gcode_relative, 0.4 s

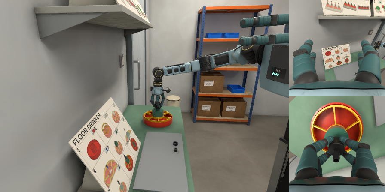R 464 -550 120, -1 0 -100, 75 66 -1, 13, tips 20 -15 129, 19 14 130, -19 13 129, -19 -15 130. L 477 149 567, 76 -65 -7, -65 -76 1, 112, tips 19 66 131, 19 -66 131, -19 -66 131, -19 66 131. Base. Camera 814 531 560, -22 -92 -31, -97 24 -1

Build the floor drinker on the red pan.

T1 G91 G1 X0.5 Y-1.5 Z-0.2 A-0.5 B-0.2 C-46.1 S0.5
